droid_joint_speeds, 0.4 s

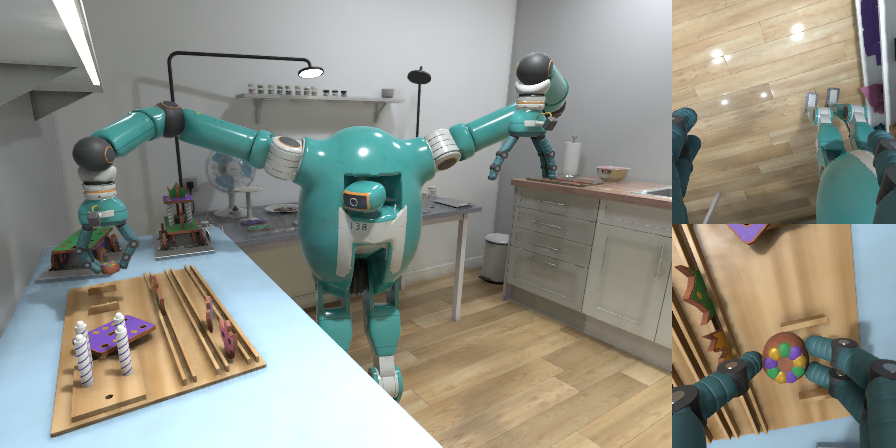R joints 81 119 -91 92 111 -75 67, 294 -628 118, 0 0 -100, 19 -98 0, 31, tips 0 -25 145, 12 24 146, -12 23 146. L joints 138 99 -99 121 -57 100 -41, 321 318 296, 0 0 -100, 0 -100 0, 126, tips 0 75 145, 12 -74 147, -12 -74 147. Torso joints 477. Base. Camera 1178 -285 414, -95 17 -25, 17 98 0

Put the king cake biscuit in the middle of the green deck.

[0.01, -0.04, 0.04, 0.02, -0.04, -0.04, 0.08, 0.87, 0.000, 0.000, 0.000, 0.000, 0.000, 0.000, 0.000, 0.000, 0.000, -0.05, 0.00, -0.03, -0.07, -0.04, -0.02, -0.09, 0.00, 0.000, 0.000, 0.000, 0.000, 0.000, 0.000, 0.000, 0.000, 0.000, 0.000, -0.148, -0.100, -0.340]
